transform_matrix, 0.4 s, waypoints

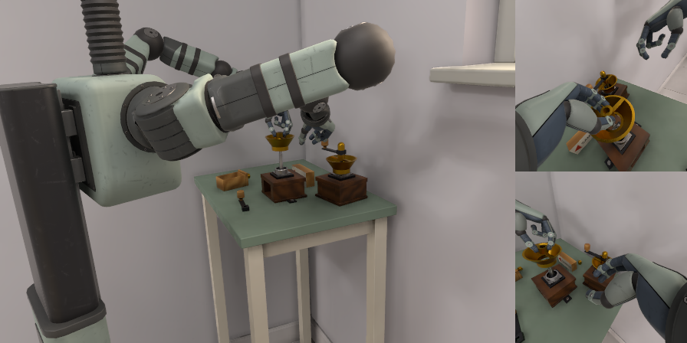R 504 -64 204, 2 64 -76, 100 -4 -1, 25, tips 13 21 104, 20 58 105, 5 58 105, -8 34 55. L 553 108 194, -26 -39 -88, -80 60 -2, 15, tips 13 -25 104, 19 -53 105, 5 -52 106, -8 -36 47. Base. Camera -209 -808 429, 57 77 -28, 79 -61 -7
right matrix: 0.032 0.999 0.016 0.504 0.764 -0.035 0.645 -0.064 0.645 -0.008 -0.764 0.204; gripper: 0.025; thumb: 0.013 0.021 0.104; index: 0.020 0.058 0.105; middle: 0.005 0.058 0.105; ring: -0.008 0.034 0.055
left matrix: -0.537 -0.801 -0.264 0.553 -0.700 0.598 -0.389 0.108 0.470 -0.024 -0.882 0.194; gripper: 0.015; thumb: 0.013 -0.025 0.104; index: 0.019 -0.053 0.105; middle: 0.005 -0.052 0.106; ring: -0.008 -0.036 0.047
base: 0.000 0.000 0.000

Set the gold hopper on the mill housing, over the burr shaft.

right middle: 0.005 0.057 0.105; ring: -0.008 0.033 0.055
left matrix: -0.539 -0.801 -0.260 0.553 -0.700 0.597 -0.392 0.108 0.469 -0.030 -0.883 0.163; gripper: 0.000; thumb: 0.015 -0.039 0.100; index: 0.018 -0.046 0.103; middle: 0.005 -0.045 0.103; ring: -0.008 -0.035 0.047
